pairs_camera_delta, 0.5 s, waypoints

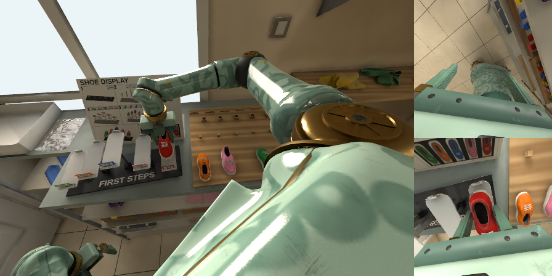R -163 10 596, 0 65 76, 98 -15 13, 46. L -354 415 488, 0 65 76, 65 -58 50, 110. Base. Head -50 49. Camera 1409, 0 -65 -76

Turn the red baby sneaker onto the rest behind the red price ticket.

R: position x=-1 y=+10 z=+15 rotation rx=+0.0 ry=+0.3 rz=+0.3 grip=-10 | L: position x=+0 y=+0 z=+0 | base forward=+0 left=+0 turn_left=+0.0
